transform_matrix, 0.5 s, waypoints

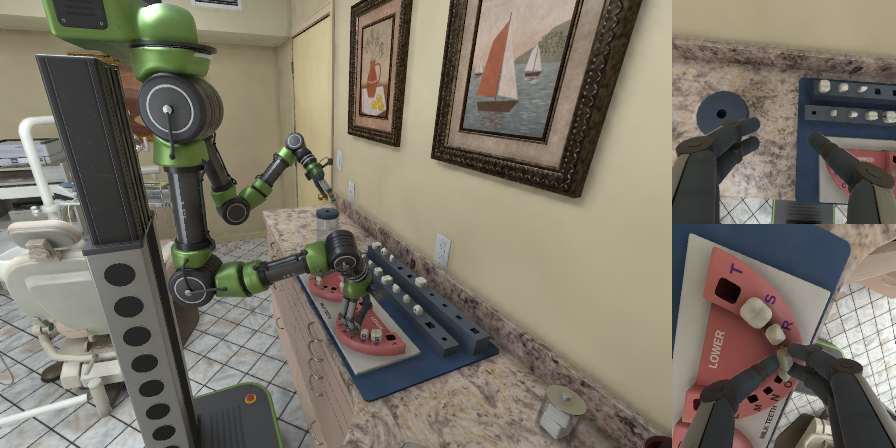R 419 -317 79, -7 -8 -99, -90 -42 9, 6, tips 0 -13 145, 12 12 147, -12 9 146. L 549 220 267, 50 0 -87, -2 -100 -1, 52, tips 0 35 145, 12 -34 147, -12 -34 147. Base. Camera 108 -921 634, 35 86 -37, 93 -38 1
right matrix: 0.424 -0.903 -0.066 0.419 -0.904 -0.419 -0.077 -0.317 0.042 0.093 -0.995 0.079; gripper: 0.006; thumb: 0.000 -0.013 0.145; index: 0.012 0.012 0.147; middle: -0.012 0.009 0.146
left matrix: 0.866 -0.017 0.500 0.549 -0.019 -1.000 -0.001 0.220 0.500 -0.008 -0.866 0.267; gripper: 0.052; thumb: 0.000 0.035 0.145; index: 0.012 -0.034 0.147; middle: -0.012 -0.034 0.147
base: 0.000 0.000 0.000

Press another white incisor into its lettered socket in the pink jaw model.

right matrix: 0.425 -0.903 -0.064 0.418 -0.904 -0.420 -0.078 -0.317 0.043 0.091 -0.995 0.057; gripper: 0.000; thumb: 0.000 0.000 0.139; index: 0.012 -0.002 0.141; middle: -0.012 -0.001 0.142
left matrix: 0.866 -0.017 0.500 0.549 -0.018 -1.000 -0.002 0.220 0.500 -0.007 -0.866 0.267; thumb: 0.000 0.036 0.145; index: 0.012 -0.034 0.146; middle: -0.012 -0.034 0.146
